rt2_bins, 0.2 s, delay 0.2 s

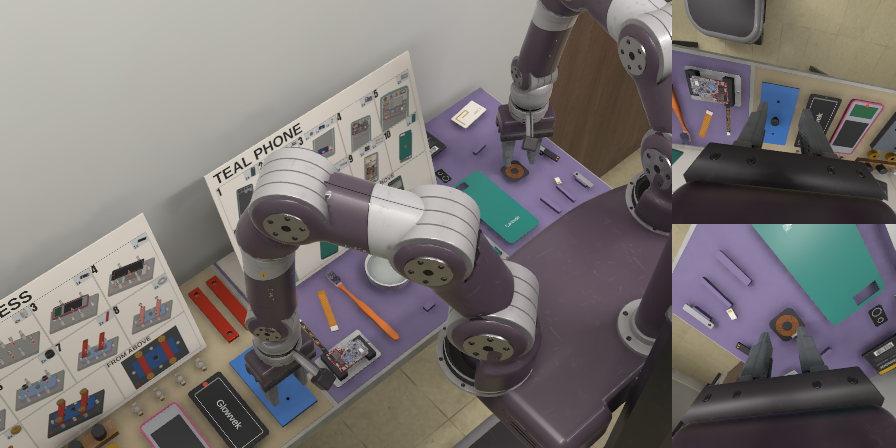R 399 -265 42, -1 1 -100, 55 84 0, 36. L 287 373 91, 0 0 -100, 0 100 0, 45. Base. Camera -296 679 1401, 48 -35 -81, -63 -77 -4

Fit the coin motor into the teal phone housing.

0 139 108 124 127 129 114 141 128 128 128 128 128 128 133 128 128 128
